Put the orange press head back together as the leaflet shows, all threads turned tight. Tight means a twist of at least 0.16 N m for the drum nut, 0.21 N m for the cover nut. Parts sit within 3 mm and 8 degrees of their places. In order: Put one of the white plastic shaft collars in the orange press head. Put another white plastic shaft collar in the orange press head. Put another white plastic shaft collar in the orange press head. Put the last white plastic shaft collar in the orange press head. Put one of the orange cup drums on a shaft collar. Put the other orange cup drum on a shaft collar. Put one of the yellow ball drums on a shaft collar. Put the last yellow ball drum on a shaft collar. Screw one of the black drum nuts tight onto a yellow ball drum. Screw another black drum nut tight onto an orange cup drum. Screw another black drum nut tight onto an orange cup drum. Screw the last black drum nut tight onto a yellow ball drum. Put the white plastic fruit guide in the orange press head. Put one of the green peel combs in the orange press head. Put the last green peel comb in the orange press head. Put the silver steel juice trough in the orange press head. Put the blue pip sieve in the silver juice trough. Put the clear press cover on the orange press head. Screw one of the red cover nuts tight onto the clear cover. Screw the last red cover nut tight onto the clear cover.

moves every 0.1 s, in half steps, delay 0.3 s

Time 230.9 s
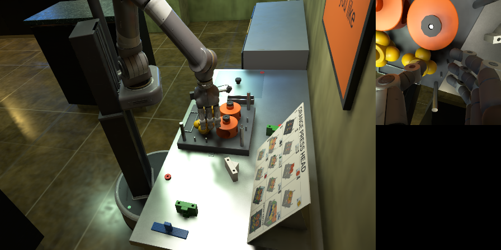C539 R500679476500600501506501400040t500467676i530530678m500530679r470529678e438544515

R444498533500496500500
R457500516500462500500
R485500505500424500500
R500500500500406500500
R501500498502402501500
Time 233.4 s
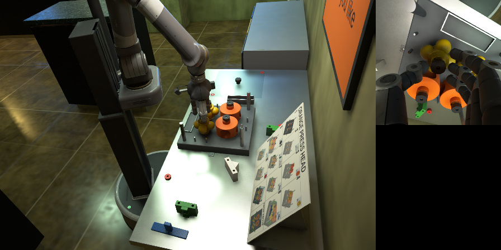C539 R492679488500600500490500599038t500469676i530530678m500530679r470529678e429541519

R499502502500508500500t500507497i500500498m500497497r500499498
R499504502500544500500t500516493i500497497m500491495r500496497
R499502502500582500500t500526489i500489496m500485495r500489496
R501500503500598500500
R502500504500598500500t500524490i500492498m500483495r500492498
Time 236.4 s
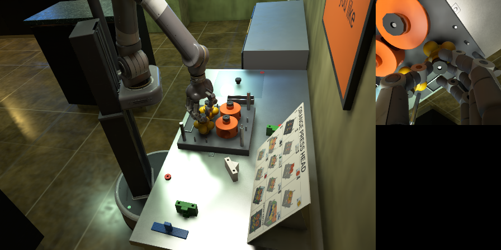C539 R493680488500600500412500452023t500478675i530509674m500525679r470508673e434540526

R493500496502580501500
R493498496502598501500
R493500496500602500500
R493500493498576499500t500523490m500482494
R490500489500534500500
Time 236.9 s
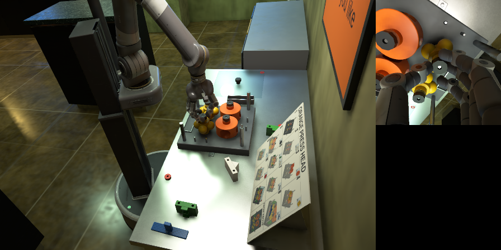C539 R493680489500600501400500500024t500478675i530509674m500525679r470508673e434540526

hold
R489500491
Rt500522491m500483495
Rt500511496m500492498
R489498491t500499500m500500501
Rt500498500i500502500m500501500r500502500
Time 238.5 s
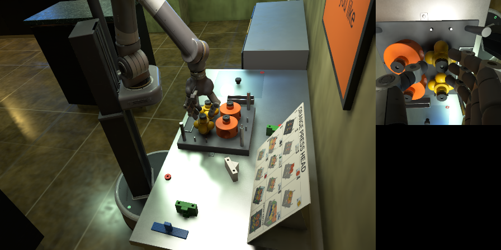C539 R496672481501600500406501534040t500467676i530527678m500530679r470528678e434540526

R524494451e517514466
R515496469e510508480
Ri500501500
hold
hold
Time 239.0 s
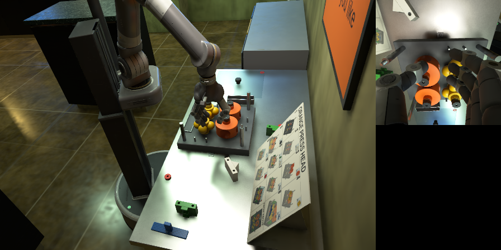C539 R503670465500600501406500534039t500468676i530529678m500530678r470529678e440544517

hold
Rt500496502i500507502m500503501r500506502
R500500500t500480505i500531505m500519504r500527504
Rt500463506i500564498m500541504r500557500
Rt500449500i500577484m500547500r500583481
Rt500456496m500543495r500569475
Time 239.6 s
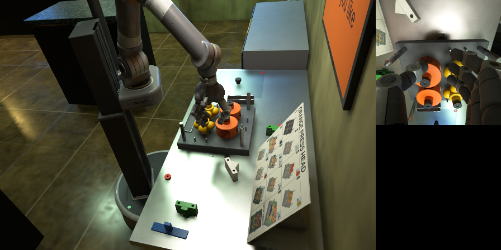C539 R503670465500600500406500534048t500464678i530538680m500535680r470537680e440544517

Rt500472495i500530485
Rt500485496i500516489
Rt500491497i500512491r500506495
Rt500497498m500499500
R502496497499488502500t500508499m500491500
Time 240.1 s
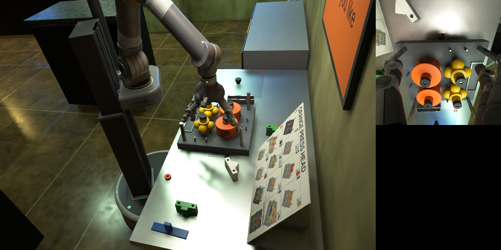C539 R503670465500600500406500534152t500411678i530617664m500589678r470622659e440544517

R504492490499472502500t500512499m500488500
R506492487500458500500m500489500
R504498486500450500500t500508499m500489500
R505504484500448500500t500508500m500490500
R508506484500448500500t500508500m500496500
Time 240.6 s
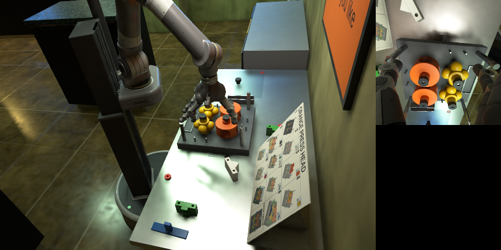C539 R503668464500600500401500515137t500418676i530623658m500578678r470625657e440544516

R508506484500448500500t500507500m500496500
R506506483500446500500t500499500i500501499m500494500r500499501
R507508481500446500500t500508502i500498502m500478501r500495505
R507510481500448500500t500502500i500501498m500499500r500499500e500510474
R507510481500448500500i500502498m500499500e501510472
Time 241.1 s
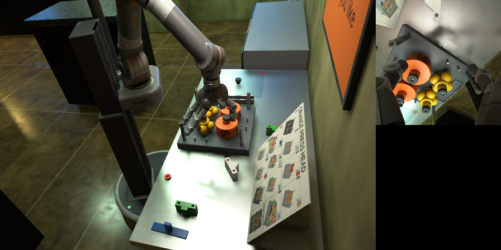C539 R505670459500600500407499463118t500427676i530623658m500569678r470625657e442546511

R508510479500448500500t500500499i500504497m500511499r500504497e503510476
R508512479498448499500t500500499m500506499r500503497e503512476
R509512478498448499500i500503497r500505496e501512475
R509512478500448500500
R509514475500448500500
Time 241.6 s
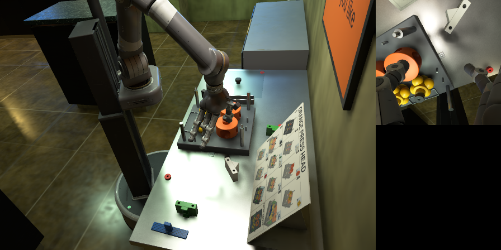C539 R507673453499600499437499422114t500429677i530623658m500566678r470623659e443549504

R511516471498446499500
R512518470498448499500
R515520465500448500500
R517524458500448500500
R516528456498454499500e505532454
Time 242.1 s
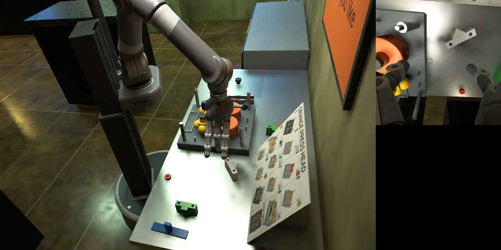C539 R510677446500600499484499401115t500430676i530625657m500568678r470625657e444554496

R516532456498462499500e506536452
R517532458498474499500
R514532466498486499500
R509528478498494499500
R506526487
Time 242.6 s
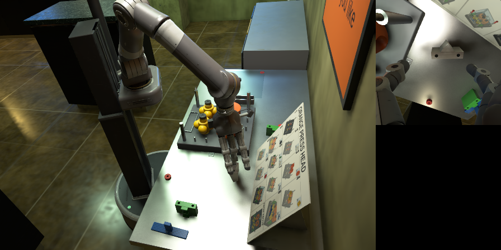C539 R515685434500600499524499403115t500430676i530625657m500568678r470625657e447563483

R501520494
R501508498500500500500
R500500500
hold
Rt500502500m500499500
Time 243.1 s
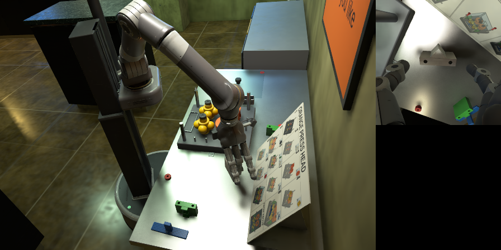C539 R517691430501600498527498404115t500430676i530625657m500568678r470625657e449568479

R498508499t500506500m500495500
R497522498
R497532498t500504500m500495500
R498536499m500495500
R500532500t500501500m500495500
R500524500498500499500t500502500m500495500
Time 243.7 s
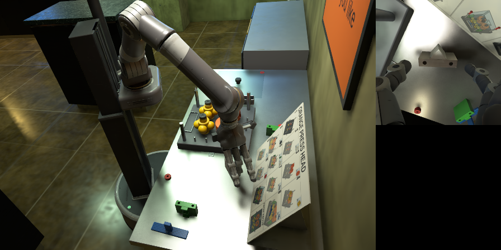C539 R516695430501600498527498404105t500435676i530625657m500563678r470625657e450569478

R500514500t500503500m500495500
Rt500504500m500495500
Rt500504500m500495500
Rt500504500m500495500
Rt500504500m500495500
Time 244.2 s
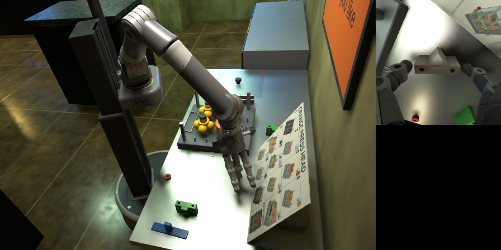C539 R516701429501600498527498404096t500437676i530625657m500556678r470625657e451572476

Rt500504500m500495500
Rt500504500m500495500
Rt500504500m500499500
R499494502t500505500i500499501m500490499r500498501
R500488500t500516499i500493506m500473496r500494505
R500478500t500527497m500458490r500493506
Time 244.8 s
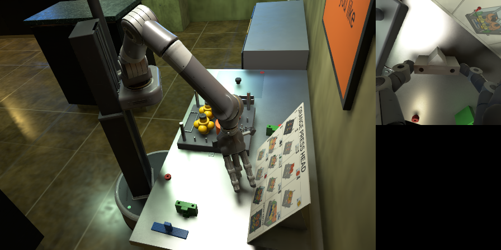C539 R516701429501600498527498404086t500442676i530625657m500551678r470625657e451572476

R500468500t500530496i500492506m500457488r500492506
R500466500t500533495i500492506m500455487r500492506
R500472500i500492506r500492506e490490505
R500482500t500532495i500492505r500492505e493496500
Ri500492505r500492505
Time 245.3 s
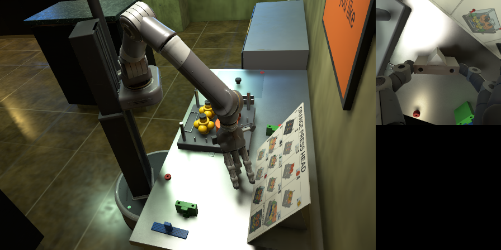C539 R516695430501600498527497404081t500443676i530616664m500547678r470615664e450569479

Ri500492505r500492505
Ri500492505r500492505
R500498500i500492505r500492505
R500486500i500493503r500492504
R500464500
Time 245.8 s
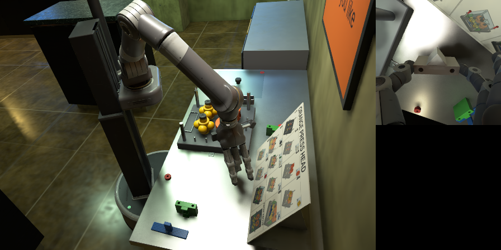C539 R516693430501600498527498404081t500443676i530604672m500548678r470604672e449568479

R501442503500498500500
R502426504500496500500i500497501r500497501
R505414508500490500500
R505404515500482500500
R509404527502468501500e478470531
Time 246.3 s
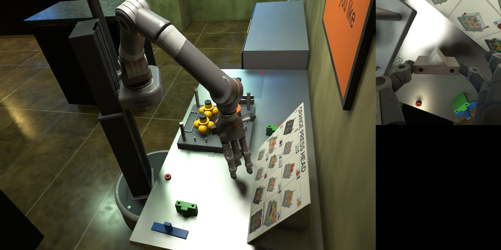C539 R516681430501600498528497404081t500443676i530596675m500548678r470596676e447563483

R514410537502452501500e480474528
R519428545500440500500e484478525
R523450554500432500500e489484521
R523470557502430501500e493490515
R525486558502430501500e497494508
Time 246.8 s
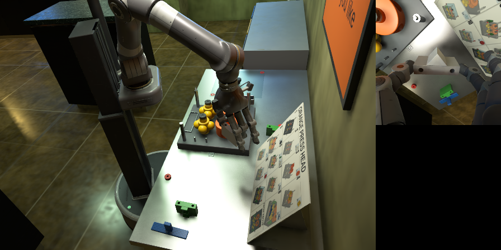C539 R520656438502600498562497421081t500444676i530594676m500548678r470594676e441555492

R523498557502428501500
R523502557502428501500
R523504557502428501500
R524506560503430499500
R525506558503430499500e503506492
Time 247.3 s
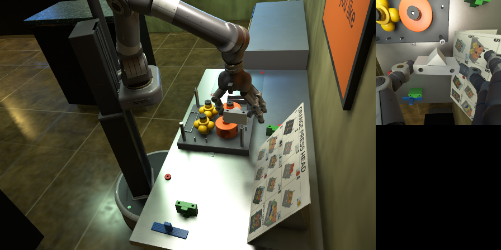C539 R526652454502600500598498479081t500444676i530594676m500548678r470594676e440553495

R523506557500428500500e506508490
R523510557500428500500
R523512557502430501500
R525520558502430501500
R525530558500428500500
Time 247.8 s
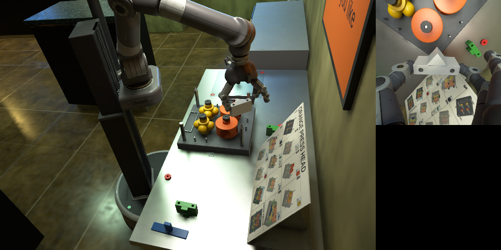C539 R534655472501600502585498553081t500444676i530594676m500548678r470594676e442554494

R523546554500432500500
R520562550502438501500e531532470
R515572536503454499500
R508572521501474498500
R503560511498488499500
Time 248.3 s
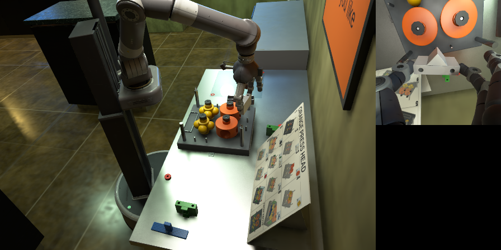C539 R539666486498600502540499592081t500444676i530594676m500548678r470594676e449560489

R501548506
R500530500501500498500
R500512500
hold
hold
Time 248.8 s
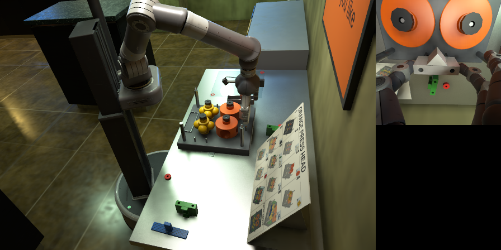C539 R541681489498600502527498596081t500444676i530594676m500548678r470594676e455566485

hold
R499508497500498500500
R498516496502498501500
R498520496
R499518497
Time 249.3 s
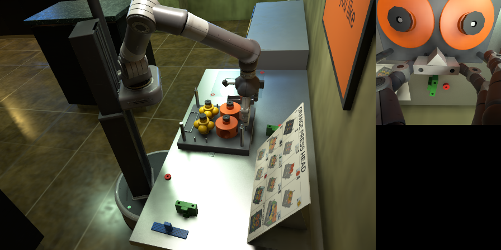C539 R541682489498600503527498596081t500444676i530594676m500548678r470594676e455566484

R499520502
R500524500
R500524500e507516488
R500520500
R500512500
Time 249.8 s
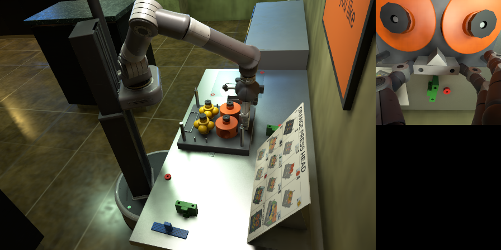C539 R541688489498600503527497596081t500444676i530594676m500548678r470594676e457569482

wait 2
Rt500524497m500465492
R500498500t500508500m500488499
Rt500499500m500501500
Rt500498500m500502500
Rt500497500m500502500
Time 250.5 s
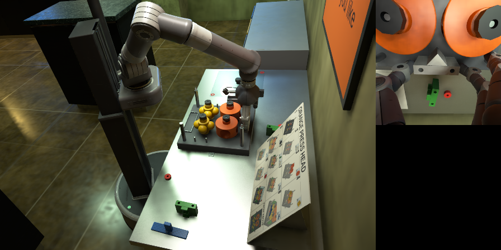C539 R541691489498600503527497596082t500443676i530594676m500548678r470594676e458571481

R500496500
R500486500
R500476500
R499466502t500491500i500530481m500509500r500531481
R499462502t500498500
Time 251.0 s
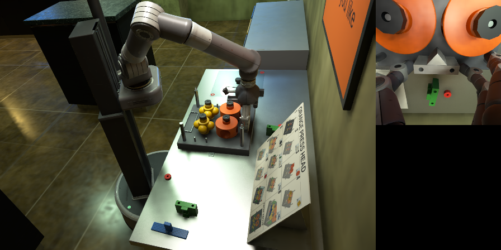C539 R541690489498600503527497596088t500440676i530594676m500551678r470594676e457570481

R500476500t500492500i500524484m500502500r500524484
Rt500494500i500509493m500503500r500509493
R500500500t500503500
Rt500504500i500499501m500492500r500499501
Rt500515500i500495504m500478498r500494505
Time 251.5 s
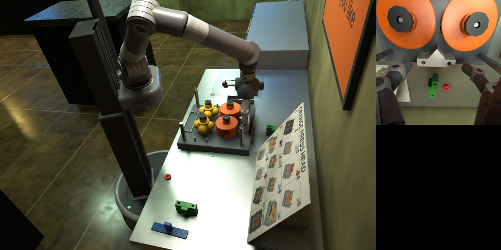C539 R541683489498600503527497596102t500432676i530623658m500557678r470623658e455567483

Rt500504500i500500499m500502500r500500499
R501492498t500508499i500502498m500499500r500502498
R501478498t500508499m500496500
R509468496t500509500m500488500
R523466493502502501500t500509500m500488500
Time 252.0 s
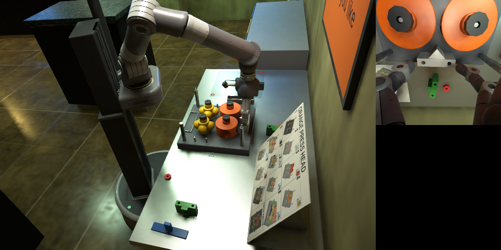C539 R541682489498600503527497596088t500441676i530623658m500552678r470622658e455567483

R540476489502504504500t500512500m500489500
R556492483502506504500t500512500m500495500
R565508479502508504500t500512500m500495500
R569518477502508504500t500502500m500495499r500499501
R569524477502508504500t500510498i500495504m500481495r500495504e564562493
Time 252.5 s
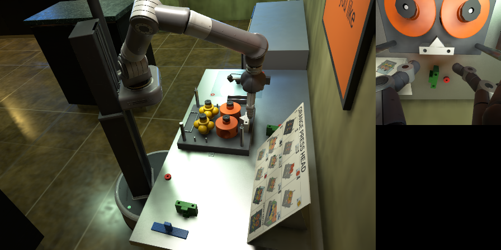C539 R549675486496600505529496595058t500455676i530625657m500536678r470625657e460569484

R566528478502508504500t500502500i500501500m500497500r500500501e563566494
R560530479501506503500t500512498i500496503m500488497r500497503
R556530483502506501500t500501501i500503498m500510503r500503498
R547528485502506501500
R539528487502504501500t500497501m500510502
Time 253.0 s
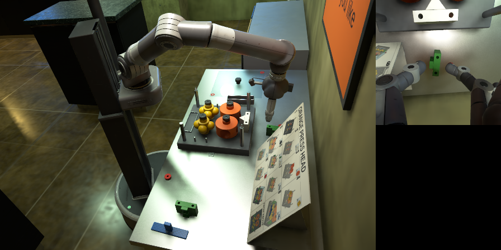C539 R567682480492599508537495593039t500464675i530623658m500526676r470623658e478586483

R527526491
R518526494498502499500
R509518496
R504508498
R500502500500500500500
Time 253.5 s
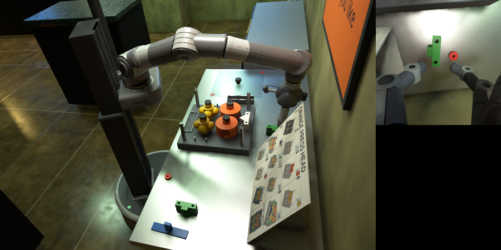C539 R577690477491599510540494591046t500464676i530624657m500534678r470625657e488599486

hold
hold
R498512499t500505500m500495500
R497526498
R498534496t500505500m500495500
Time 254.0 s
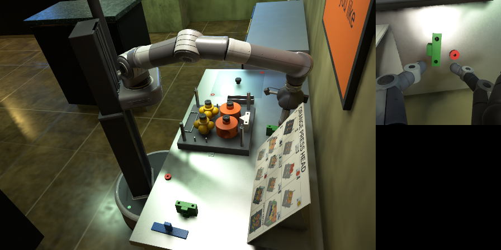C539 R577691476491599510540494591046t500464676i530624657m500534678r470625657e489600486

R499534497t500505500m500495500
R500528500t500505500m500495500
R500520500t500505500m500495500
R500508500t500505500m500495500
Rt500505500m500495500
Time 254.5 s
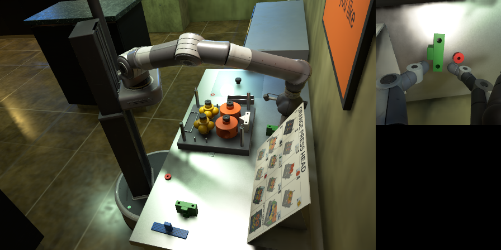C539 R577699476491599510540494591033t500471676i530624657m500527678r470625657e490603485

Rt500505500m500495500
R500500500t500505500m500495500
Rt500505500m500495500
Rt500502500m500495500
Rt500509497i500499501m500486495r500498502
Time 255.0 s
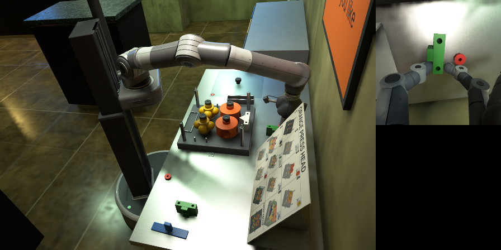C539 R577701476491599510540494591019t500478676i530624657m500520678r470625657e490604485

Rt500519492i500495504m500472486r500495504
R500492500t500527486i500491507m500461477r500491508
R500482500t500526487i500492507m500462478
R499472502t500527487i500492506m500461478r500492506
R499468502t500526488i500492506r500492506
R500470500i500492505r500492506
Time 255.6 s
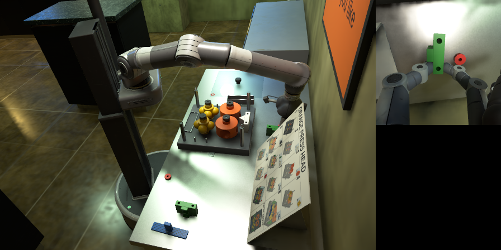C539 R577699476491599510540494591013t500480675i530618663m500517677r470619662e489603485

R500476500i500492505r500492505
R500486500i500493504r500496503e496500495
Ri500492504e497506493
Rr500498501
Ri500494503r500500499
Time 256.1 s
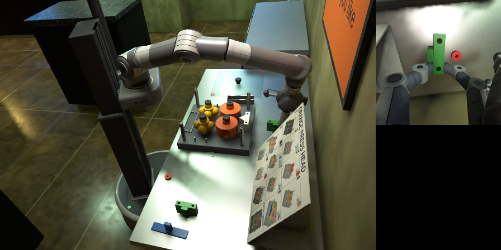C539 R577692476492599510540494591013t500481675i530607671m500517677r470607671e488600485

R499494502i500494503
R500478500
R500456500
R500436500
R500424500
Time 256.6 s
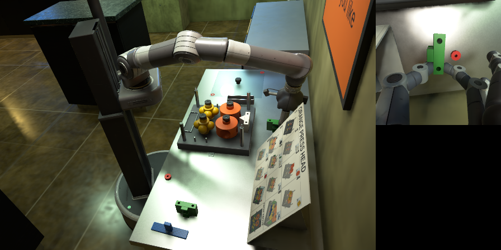C539 R577691476491599510540494591013t500481675i530597675m500517677r470602674e488599485

R500422500
R500428500
R499442502
R500456500
R500478500
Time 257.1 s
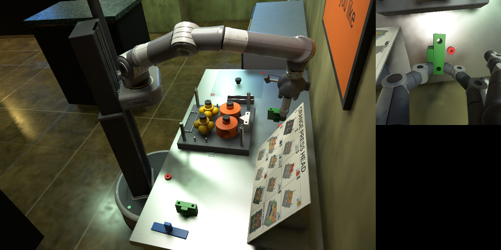C539 R577672476492599510540494591013t500481675i530595676m500517677r470602674e487591489

hold
hold
hold
B499500500
B491500503
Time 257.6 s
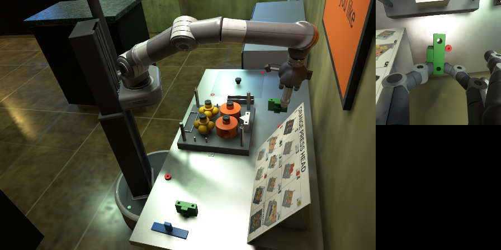C539 R577665476491599510540494591013t500481675i530595676m500517677r470602674e487590491

B476500507
B461500512
B452499516
B451499517
B458499513
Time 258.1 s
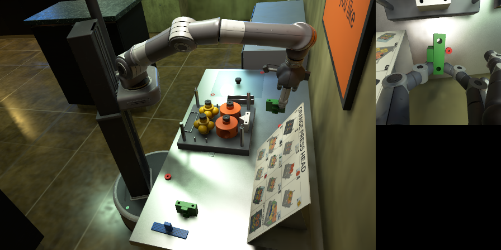C539 R571665477491599510539494592013t500481675i530595676m500517677r470602674e478590491

B471500507
B487500503
hold
hold
hold
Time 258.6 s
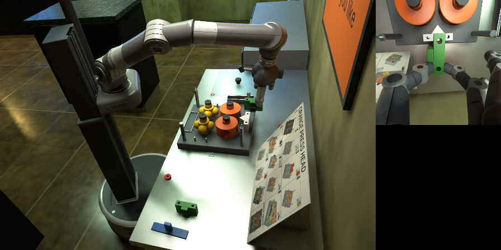C539 R551664482491599509535494593013t500481675i530595676m500517677r470602674e461590492

hold
hold
hold
hold
R487490513
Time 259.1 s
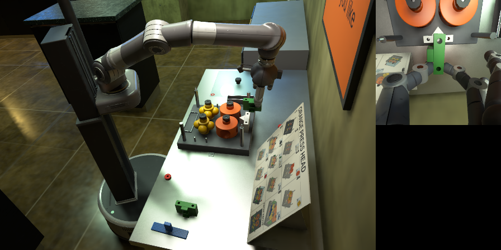C539 R552665482491599510535494594013t500481675i530595676m500517677r470602674e461590492

R475484529
R460484546500498500500
R448490560
R440496569500498500500
R433500576502496501500
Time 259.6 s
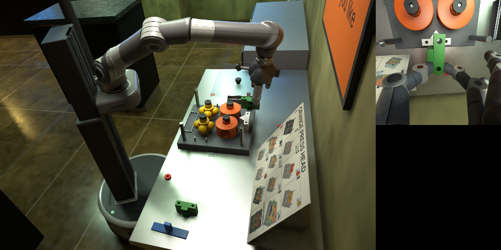C539 R548663487491599509535494594013t500481675i530595676m500517677r470602674e456582491

R432502578e450452504
R433506576501498503500e454458506
R432510575501496503500
R433516576
R438528572502498501500
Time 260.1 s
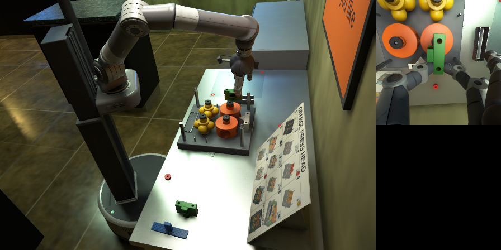C539 R531663507491599509532494594013t500481675i530595676m500517677r470602674e442567493

R444540564502498501500
R458550549502498501500
R473554532502498501500
R486552515e516518486
R494542506
